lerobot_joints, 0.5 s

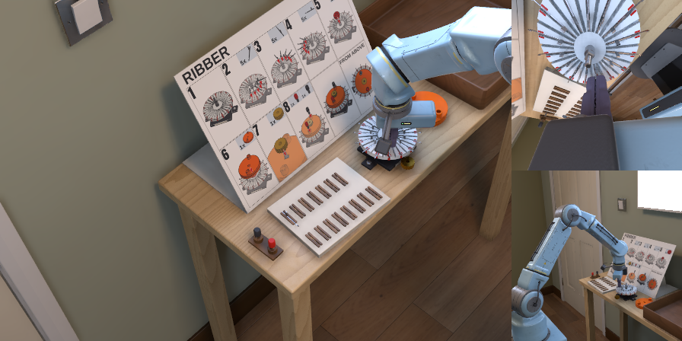R joints -15 35 -18 102 0 53 24, 570 23 829, 0 -1 -100, -73 -68 0, 0. Torso joints 397. Camera 4 796 1887, 51 -40 -77, -69 -72 -8
{"j1.pos": -15.4, "j2.pos": 34.6, "j3.pos": -17.8, "j4.pos": 102.1, "j5.pos": -0.4, "j6.pos": 52.8, "j7.pos": 24.0, "grip.pos": 0, "t1.pos": 397.0}

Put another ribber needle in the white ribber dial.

{"j1.pos": -15.5, "j2.pos": 35.5, "j3.pos": -17.7, "j4.pos": 102.4, "j5.pos": 0.5, "j6.pos": 51.5, "j7.pos": 24.8, "grip.pos": 0, "t1.pos": 397.0}
